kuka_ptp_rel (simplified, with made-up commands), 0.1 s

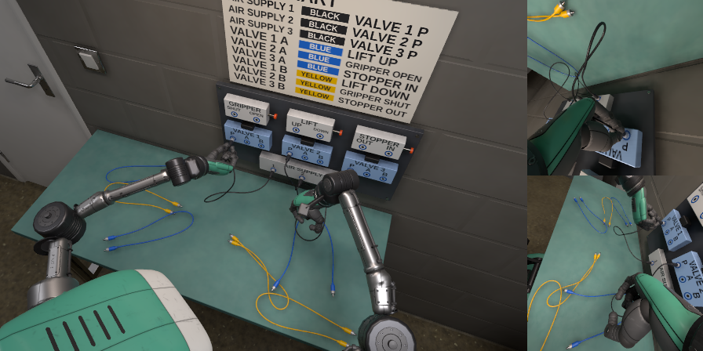R joints 117 49 -85 84 111 -92 -20, 529 -205 222, -24 -22 -95, 45 84 -31, 12, tips 17 28 106, 17 67 108, 6 43 74, -10 40 66, -21 39 59. L joints 98 43 -77 96 54 -49 -99, 713 106 229, 100 -1 0, 1 59 81, 0, tips 15 -43 124, 24 -49 125, 6 -59 125, -10 -40 65, -21 -39 59. Torso joints 181. Base. Camera 39 -258 1104, 56 20 -80, 33 -94 -1

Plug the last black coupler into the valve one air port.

R: PTP_REL {A1 -0.03, A2 -0.06, A3 -0.02, A4 -0.12, A5 -0.01, A6 0.00, A7 -0.06}
L: PTP_REL {A1 -0.02, A2 -0.32, A3 -0.03, A4 -0.60, A5 0.13, A6 0.18, A7 -0.30}
